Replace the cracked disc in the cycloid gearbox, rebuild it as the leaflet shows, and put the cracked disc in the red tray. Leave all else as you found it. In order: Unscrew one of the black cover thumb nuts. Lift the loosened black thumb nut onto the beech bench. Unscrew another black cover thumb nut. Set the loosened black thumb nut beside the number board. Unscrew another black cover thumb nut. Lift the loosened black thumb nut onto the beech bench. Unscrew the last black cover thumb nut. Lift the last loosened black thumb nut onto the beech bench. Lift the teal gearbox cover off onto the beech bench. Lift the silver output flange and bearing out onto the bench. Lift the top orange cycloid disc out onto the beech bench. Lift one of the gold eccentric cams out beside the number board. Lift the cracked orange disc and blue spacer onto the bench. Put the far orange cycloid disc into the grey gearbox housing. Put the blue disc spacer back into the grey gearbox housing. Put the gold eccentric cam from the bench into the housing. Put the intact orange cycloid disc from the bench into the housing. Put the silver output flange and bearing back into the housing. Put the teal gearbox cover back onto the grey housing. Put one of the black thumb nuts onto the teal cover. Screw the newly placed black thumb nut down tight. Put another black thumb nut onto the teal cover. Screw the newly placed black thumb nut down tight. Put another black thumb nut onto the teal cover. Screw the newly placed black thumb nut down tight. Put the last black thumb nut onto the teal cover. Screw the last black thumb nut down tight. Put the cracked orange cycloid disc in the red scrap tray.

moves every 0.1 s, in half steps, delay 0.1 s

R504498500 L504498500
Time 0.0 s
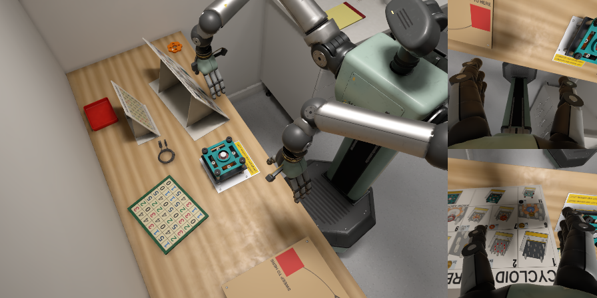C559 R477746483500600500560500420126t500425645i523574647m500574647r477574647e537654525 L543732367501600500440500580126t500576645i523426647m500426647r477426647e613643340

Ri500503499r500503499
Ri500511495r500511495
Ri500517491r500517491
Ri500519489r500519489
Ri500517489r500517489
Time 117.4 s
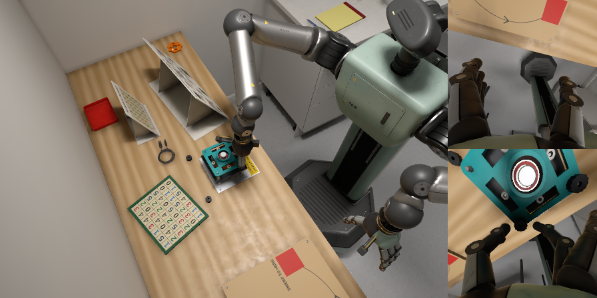C559 R510770408501600505522494597039t500470645i523603628m500526647r477603628e509671473 L595732317500600500440500580126t500576645i523426647m500426647r477426647e669650313

R502498500500616500500t500502500e501496506
R502498500500616500500
R502498500500616500500
R502500500500616500500e492520517
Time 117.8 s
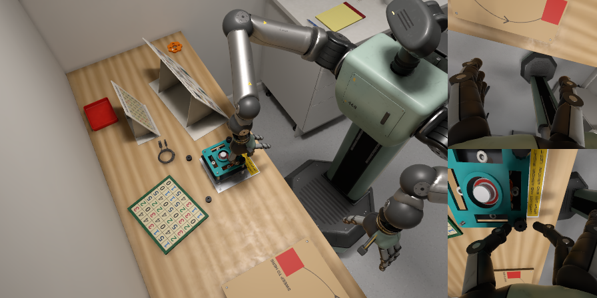C559 R511770408504600503589495545037t500472645i523603628m500526647r477603628e509673476 L595732317500600500440500580126t500576645i523426647m500426647r477426647e669650313

R500500500500616500500e497508512
R500498500500616500500e501496508
R502498500500618500500
R502498500500616500500e497510510
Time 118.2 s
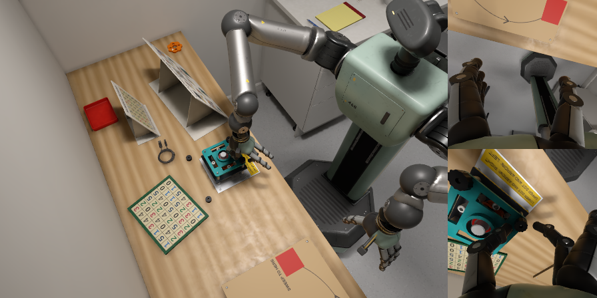C559 R510770407504600498592495461036t500472645i523603628m500526647r477603628e508675479 L595732317500600500440500580126t500576645i523426647m500426647r477426647e669649313

R500500500500618498500
R498498500500618500500e498508502
R500500502500616500500e502492498
R500500502500618500500
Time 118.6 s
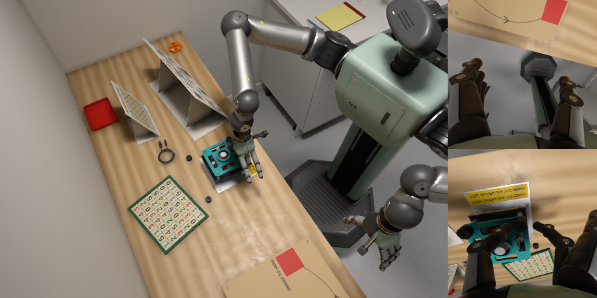C559 R510770407502600496530495405036t500472645i523603628m500526647r477603628e507677481 L595732317500600500440500580126t500576645i523426647m500426647r477426647e669650313

R500502502500616500500e499504494
R500504502500618500500e501494490
R500504502500608500500e503488486
R502502502500570500500
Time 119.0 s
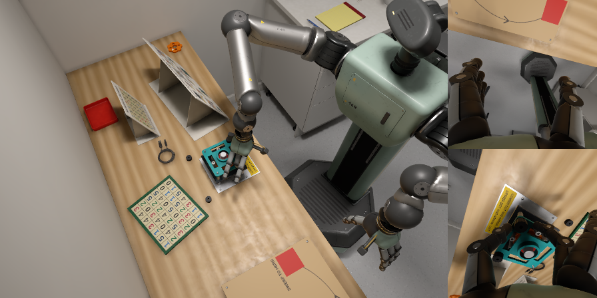C559 R510771407497600496446495416036t500472645i523603628m500526647r477603628e508676480 L595732317500600500440500580126t500576645i523426647m500426647r477426647e669650313

hold
hold
hold
Rt500506500m500488500
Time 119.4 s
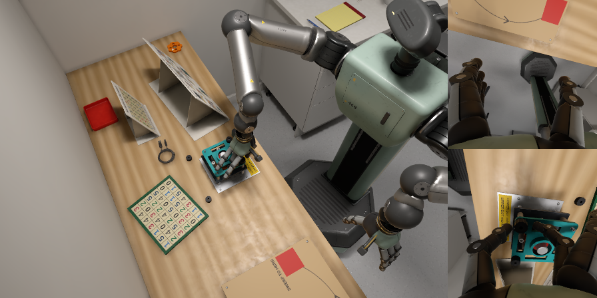C559 R510771407496600497423495436036t500472645i523603628m500526647r477603628e508675479 L595732317500600500440500580126t500576645i523426647m500426647r477426647e669650313

hold
Rm500489500
Rt500503500m500494500
Rt500503500m500494499
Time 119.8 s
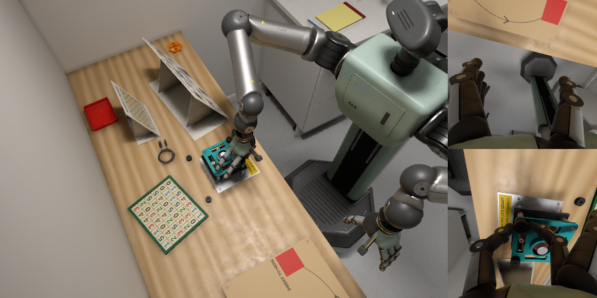C559 R510771407496600497423495436022t500477645i523603628m500516647r477603628e508675479 L595732317500600500440500580126t500576645i523426647m500426647r477426647e669650313

Rt500504500m500491499
Rt500506499m500488497
Rt500507499m500486496
Rt500508498m500485494
Rt500509497m500484493
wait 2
R502500502500452500500
R504500500500404500500e502492504
R504498500498386500500
